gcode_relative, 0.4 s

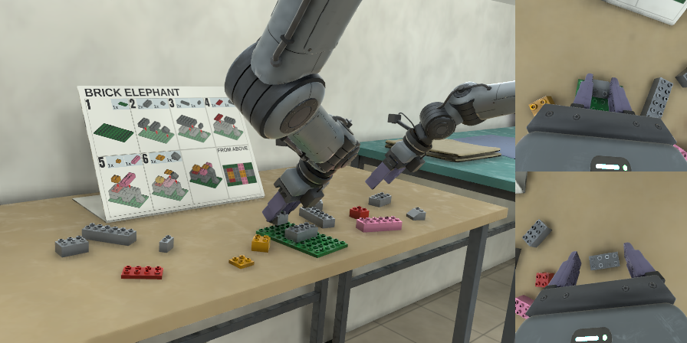R 557 -450 63, 59 11 -80, 18 -98 0, 79. L 534 -75 42, 63 6 -77, 9 -100 -1, 31. Base. Camera -228 649 367, 73 -64 -23, -65 -76 6

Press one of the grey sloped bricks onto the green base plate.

T2 G91 G1 X-0.3 Y-1.5 Z-3.7 A-0.2 B0.1 C0.0 S0.0
